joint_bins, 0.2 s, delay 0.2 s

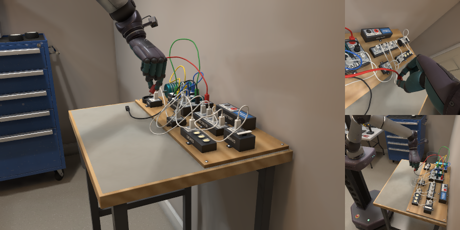R joints 21 46 51 96 105 -74 -59, 570 23 951, -4 2 -100, 44 -90 -3, 1, tips 15 35 125, 16 57 126, 7 45 62, -10 43 56, -22 42 51. Torso joints 687. Base. Camera 265 -842 1190, 36 87 -34, 92 -39 -2

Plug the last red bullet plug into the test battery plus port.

145 130 130 128 112 162 118 0 129 132 126 129 124 125 128 128 128 128 128 128 128 128 128 128 128 128 128
